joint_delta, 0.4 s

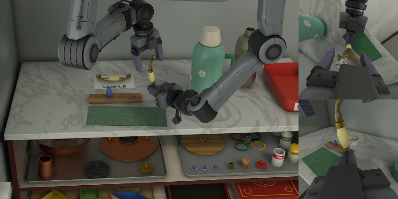R joints 3 11 -105 60 65 4 27, 228 69 109, 78 59 -22, 62 -76 20, 7. L joints -33 8 -18 129 -38 -85 -84, 214 86 227, 11 -17 -98, -61 77 -20, 83. Torso joints 703. Base. Camera -1371 81 1043, 85 0 -52, 2 -100 3

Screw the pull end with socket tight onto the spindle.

R500500500500500500500493 L499548435507714508873500 B500500500
